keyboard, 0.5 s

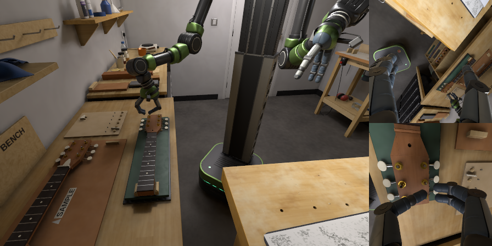R -199 466 783, -24 97 -10, -95 -25 -16, 12, tips 0 -14 129, 12 14 131, -12 15 131. L 396 208 573, -24 96 -17, -78 -29 -56, 126, tips 0 75 145, 12 -74 147, -12 -74 147. Base. Camera 557, -1 56 83, 100 2 0

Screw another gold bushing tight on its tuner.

R> r1 w11 i12 q50 j7 x1
